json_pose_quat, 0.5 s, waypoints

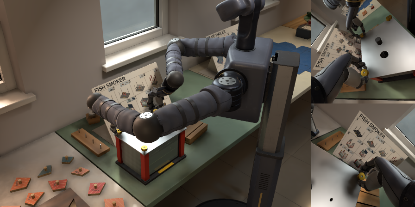R 409 42 186, 0 1 -100, 90 -44 -1, 17, tips 13 30 125, 24 62 126, 6 62 125, -10 42 56, -22 42 51. L 504 243 185, 1 0 -100, 15 99 0, 17, tips 14 -30 124, 24 -64 126, 6 -61 125, -10 -42 56, -22 -41 51. Base. Camera -75 1307 1062, 30 -79 -53, -94 -35 -1
{"right": {"position": [0.409, 0.042, 0.186], "rotation": [0.006, -0.850, -0.527, -0.003], "gripper": 0.017, "thumb": [0.013, 0.030, 0.125], "index": [0.024, 0.062, 0.126], "middle": [0.006, 0.062, 0.125], "ring": [-0.010, 0.042, 0.056], "little": [-0.022, 0.042, 0.051]}, "left": {"position": [0.504, 0.243, 0.185], "rotation": [0.005, 0.073, 0.997, 0.002], "gripper": 0.017, "thumb": [0.014, -0.030, 0.124], "index": [0.024, -0.064, 0.126], "middle": [0.006, -0.061, 0.125], "ring": [-0.010, -0.042, 0.056], "little": [-0.022, -0.041, 0.051]}, "base": [0.000, 0.000, 0.000]}

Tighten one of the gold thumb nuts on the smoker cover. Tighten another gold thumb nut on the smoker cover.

{"right": {"position": [0.410, 0.044, 0.187], "rotation": [-0.001, -0.896, -0.445, -0.001], "gripper": 0.003, "thumb": [0.020, 0.047, 0.120], "index": [0.023, 0.055, 0.124], "middle": [0.006, 0.057, 0.123], "ring": [-0.010, 0.043, 0.056], "little": [-0.021, 0.041, 0.051]}, "left": {"position": [0.502, 0.243, 0.186], "rotation": [0.000, 0.168, 0.986, 0.001], "gripper": 0.002, "thumb": [0.017, -0.042, 0.121], "index": [0.022, -0.056, 0.123], "middle": [0.006, -0.056, 0.122], "ring": [-0.010, -0.043, 0.056], "little": [-0.021, -0.041, 0.051]}, "base": [0.000, 0.000, 0.001]}
